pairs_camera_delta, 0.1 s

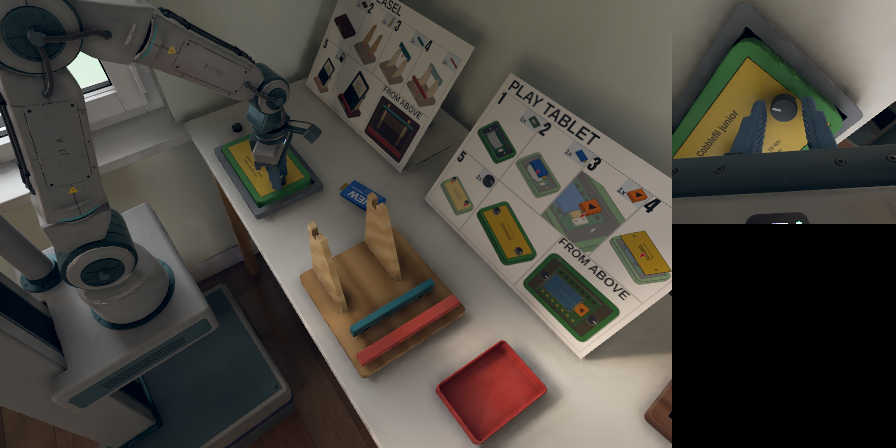R -124 -102 908, 1 60 80, -21 78 -59, 34. Camera 1473, -2 -60 -80

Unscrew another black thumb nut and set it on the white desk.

position x=+0 y=+0 z=+0 rotation rx=+0.2 ry=+16.8 rz=+22.5
